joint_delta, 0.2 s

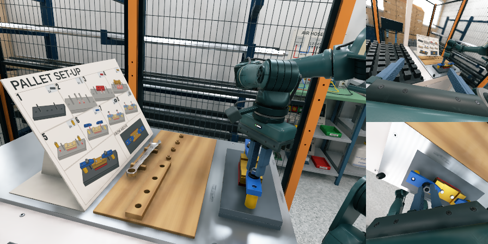R joints 58 57 -61 123 -104 101 57, 375 -234 101, 0 -1 -100, 5 -100 1, 16. L joints 18 35 22 103 -66 89 -47, 438 278 287, 31 -95 -7, -95 -31 3, 110. Torso joints 475. Base. Camera 751 78 376, -46 -81 -37, -88 46 8

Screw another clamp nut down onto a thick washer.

R481493523497494509788495 L500500500499500500500500
